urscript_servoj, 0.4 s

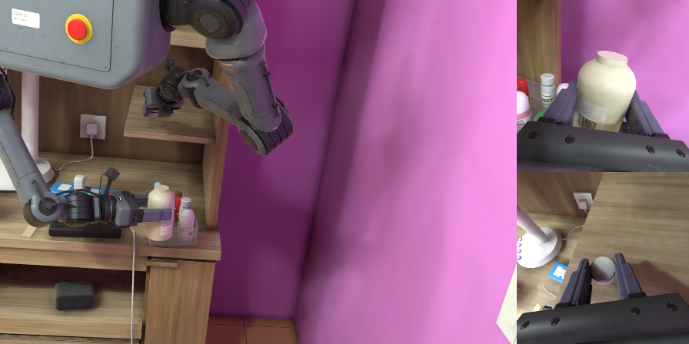R joints 32 17 -56 88 -20 -39 -134, 580 68 972, 60 51 -61, 65 -76 1, 34. L joints 25 14 -121 63 64 5 -127, 326 -71 817, 64 -77 -7, -77 -64 0, 64. Torso joints 545. Base. Camera -1030 -557 1560, 90 17 -39, 24 -96 14
servoj([0.5658, 0.2921, -0.9695, 1.5301, -0.3489, -0.6809, -2.3458]) # right
rq_move(162) # right
servoj([0.4307, 0.2502, -2.1056, 1.0985, 1.1133, 0.0786, -2.2198]) # left
rq_move(83) # left
set_torso([0.545])
set_base([0.000, 0.000, 0.0000])

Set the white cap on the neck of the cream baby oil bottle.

servoj([0.3911, 0.5006, -0.9870, 1.8317, -0.2565, -0.7243, -2.3630]) # right
rq_move(187) # right
servoj([0.4293, 0.2489, -2.1046, 1.0949, 1.1157, 0.0811, -2.2186]) # left
rq_move(109) # left
set_base([0.000, 0.000, -0.0001])
